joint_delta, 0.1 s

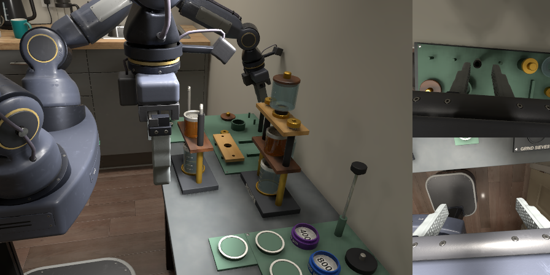R joints -46 -13 -48 118 -31 73 9, 303 -321 272, 0 0 -100, 0 -100 0, 110. L joints 3 57 6 60 -33 46 15, 699 211 121, 34 -1 -94, -2 -100 0, 34. Torso joints 530. Base. Camera 276 -710 503, 22 86 -47, 97 -22 4

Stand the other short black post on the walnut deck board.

L509518503471502503485500 B500500500
